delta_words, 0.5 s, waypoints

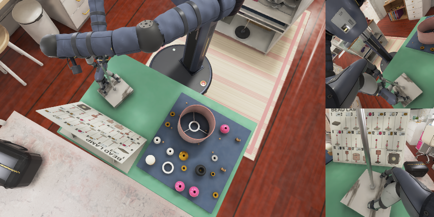R -271 1039 448, 44 81 -38, -64 -1 -77, 55, tips 20 0 125, 17 95 126, 6 43 73, -10 41 64, -21 39 58. L -256 773 437, 0 100 -1, -80 -1 -60, 4, tips 17 -34 124, 17 -60 126, 7 -45 62, -10 -43 56, -22 -42 51. Base. Camera 1081, 0 95 30, 100 0 0

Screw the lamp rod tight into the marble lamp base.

R right 2 down 11 away 1 tipaway 1 open 1t495498499i499500500m500500500r500500499l500500500 L down 1 near 2 tipaway 1 ccw 65 open 4t499503500i500498500m500503509r500503510l501503508 B500500500
